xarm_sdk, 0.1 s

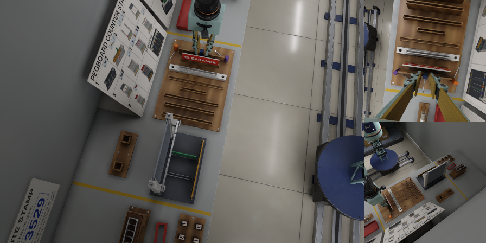R 1020 -228 65, 0 0 -100, 100 0 0, 28. Camera 958 441 1096, 7 -31 -95, -98 -22 0
arm.set_servo_cartesian([1020.4, -228.4, 65.5, -179.9, -0.1, 90.0])
arm.set_gripper_position(134)

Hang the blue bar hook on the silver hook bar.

arm.set_servo_cartesian([1020.3, -228.4, 64.8, -180.3, 0.1, 90.0])
arm.set_gripper_position(0)
